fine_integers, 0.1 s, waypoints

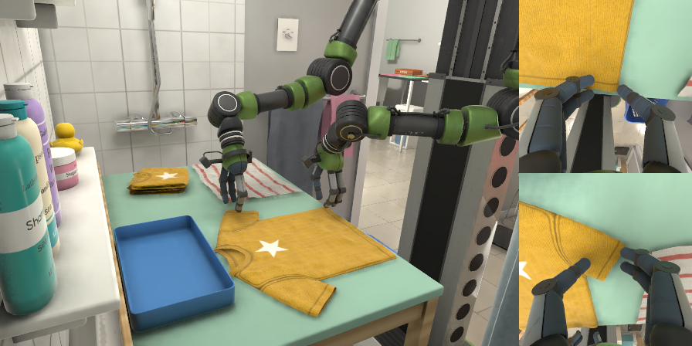R 581 -107 846, 0 0 -100, 1 -100 0, 43, tips 0 -31 145, 12 29 147, -12 29 147. L 347 -37 846, 0 0 -100, 1 -100 0, 32, tips 0 26 145, 12 -24 146, -12 -24 146. Base. Camera 895 693 1238, -41 -85 -34, -91 42 3
58063,-10711,84649,-31403,-114,27,4250,0,-3056,14537,1151,2904,14697,-1152,2905,14697,34697,-3683,84644,31412,87,-17,3228,0,2550,14529,1151,-2388,14619,-1152,-2388,14619,0,0,0

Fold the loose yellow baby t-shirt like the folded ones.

58189,-10286,83487,-31418,-200,-49,4300,0,-3083,14542,1151,2942,14704,-1152,2941,14704,34672,-3504,83467,31403,95,-12,3269,0,2577,14535,1152,-2424,14628,-1152,-2424,14628,21,-4,0
